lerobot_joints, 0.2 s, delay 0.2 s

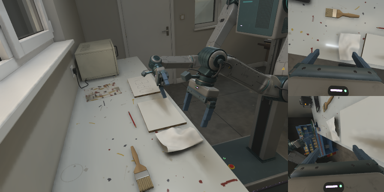R joints 36 -11 64 51 -91 11, 684 50 140, 0 86 -50, 0 -50 -86, 110. L joints 34 18 89 16 -105 4, 687 386 185, 31 4 -95, 10 -100 -1, 110. Torso joints 915. Camera 949 892 565, -15 -88 -45, -97 22 -11
{"right_j1.pos": 36.0, "right_j2.pos": -10.8, "right_j3.pos": 64.2, "right_j4.pos": 50.6, "right_j5.pos": -91.0, "right_j6.pos": 11.5, "right_grip.pos": 100, "left_j1.pos": 34.4, "left_j2.pos": 18.2, "left_j3.pos": 88.7, "left_j4.pos": 15.8, "left_j5.pos": -104.9, "left_j6.pos": 4.1, "left_grip.pos": 100, "t1.pos": 914.9}

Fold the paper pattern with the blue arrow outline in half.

{"right_j1.pos": 36.0, "right_j2.pos": -10.4, "right_j3.pos": 65.5, "right_j4.pos": 51.1, "right_j5.pos": -92.0, "right_j6.pos": 12.4, "right_grip.pos": 100, "left_j1.pos": 34.1, "left_j2.pos": 19.1, "left_j3.pos": 90.9, "left_j4.pos": 16.5, "left_j5.pos": -104.6, "left_j6.pos": 4.6, "left_grip.pos": 100, "t1.pos": 914.9}
